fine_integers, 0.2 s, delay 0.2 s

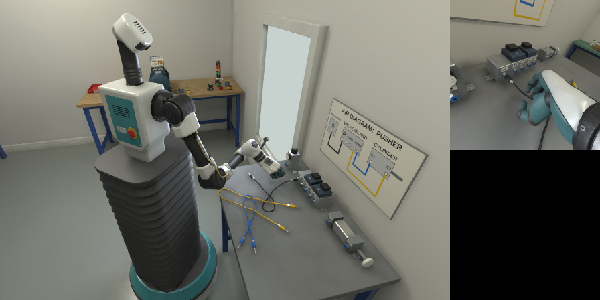R 379 -511 64, 31 -26 -91, -36 -92 15, 10, tips 17 29 107, 17 65 108, 7 43 74, -10 41 66, -21 39 59. Base. Camera -636 -725 892, 74 39 -55, 46 -89 -1
37883,-51123,6445,28383,-4848,5317,1019,1743,2917,10650,1746,6525,10759,664,4347,7403,-962,4068,6572,-2147,3883,5932,0,0,0

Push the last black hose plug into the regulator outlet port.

36848,-48319,6473,28223,-474,4889,1014,1733,2922,10650,1703,6590,10760,661,4377,7350,-964,4071,6588,-2081,3896,5926,-1,-7,0
